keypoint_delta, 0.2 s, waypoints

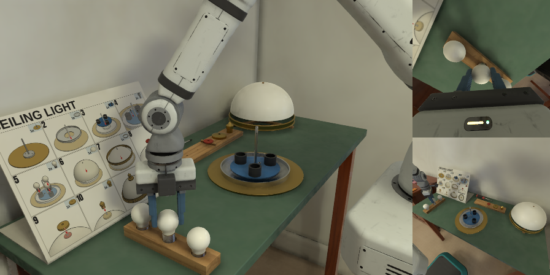R -81 426 639, 0 100 0, 99 0 16, 41. Base. Camera 497, 0 37 93, 100 1 0

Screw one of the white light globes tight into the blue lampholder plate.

R502476502504500501495501499 B500500500
